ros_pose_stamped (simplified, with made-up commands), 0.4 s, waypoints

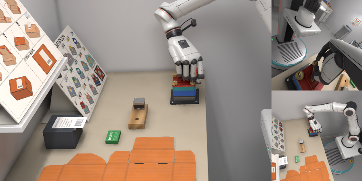R 439 -202 883, -3 3 -100, -50 87 5, 7, tips 23 46 155, 26 84 156, 9 64 90, -14 60 80, -31 59 73. Base. Camera 423 1433 1677, 13 -89 -44, -99 -10 -9
pose: {position: {x: 0.4387, y: -0.2022, z: 0.8832}, orientation: {x: 0.259, y: -0.966, z: -0.021, w: 0.012}}
gripper: {position: 0.0070}
thumb: {thumb_x: 0.0227, thumb_y: 0.0456, thumb_z: 0.1547}
index: {index_x: 0.0256, index_y: 0.0842, index_z: 0.1564}
middle: {middle_x: 0.0093, middle_y: 0.0635, middle_z: 0.0904}
ring: {ring_x: -0.0140, ring_y: 0.0605, ring_z: 0.0803}
little: {little_x: -0.0314, little_y: 0.0594, little_z: 0.0728}
base: {forward: 0.0000, left: 0.0000, turn_left: 0.000}

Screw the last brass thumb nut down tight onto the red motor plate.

pose: {position: {x: 0.4372, y: -0.2025, z: 0.8823}, orientation: {x: 0.260, y: -0.965, z: -0.022, w: 0.007}}
gripper: {position: 0.0144}
thumb: {thumb_x: 0.0232, thumb_y: 0.0394, thumb_z: 0.1546}
index: {index_x: 0.0244, index_y: 0.0903, index_z: 0.1563}
middle: {middle_x: 0.0093, middle_y: 0.0635, middle_z: 0.0908}
ring: {ring_x: -0.0141, ring_y: 0.0606, ring_z: 0.0806}
little: {little_x: -0.0314, little_y: 0.0594, little_z: 0.0739}
base: {forward: -0.0002, left: -0.0001, turn_left: -0.001}
